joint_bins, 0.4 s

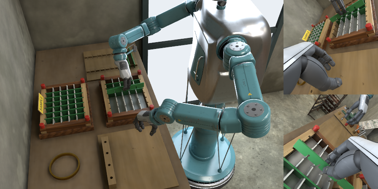R joints 63 13 -59 79 79 -75 -48, 481 24 112, 4 2 -100, -16 99 2, 2, tips 15 38 124, 21 54 126, 4 55 125. L joints 87 87 -97 119 90 -40 -14, 414 334 138, 0 0 -100, -74 68 0, 33, tips 15 -23 124, 21 -71 125, 4 -71 126. Torso joints 318. Base. Camera 507 1091 1065, -7 -72 -69, -100 10 0

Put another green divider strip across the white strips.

126 124 126 122 125 131 126 0 128 128 128 128 128 128 128 128 128 128 128 128 128 129 128 127 90 128 128 128 128 128 128 128 128 128 128 128 128 128
